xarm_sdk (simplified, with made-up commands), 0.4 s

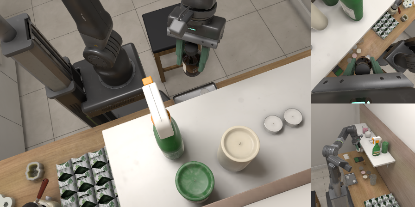R 289 -323 560, -23 -25 -94, -74 67 0, 44. Camera 186 -637 1112, -1 41 -91, 94 -31 -15
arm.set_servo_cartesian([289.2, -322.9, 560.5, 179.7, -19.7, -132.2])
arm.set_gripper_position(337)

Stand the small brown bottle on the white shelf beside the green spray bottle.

arm.set_servo_cartesian([289.7, -405.5, 605.5, 179.9, -19.7, -118.7])
arm.set_gripper_position(298)
